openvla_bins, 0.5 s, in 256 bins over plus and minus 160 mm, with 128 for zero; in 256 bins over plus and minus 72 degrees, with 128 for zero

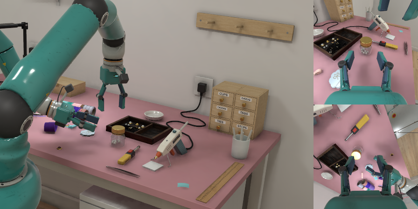R -149 5 1540, -6 94 32, -87 11 -48, 62. L -219 67 1625, 93 35 10, -2 31 -95, 63. Camera 1413, 7 -95 -31

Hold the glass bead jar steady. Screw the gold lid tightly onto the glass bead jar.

127 127 127 128 128 128 164 127 127 127 128 128 128 167
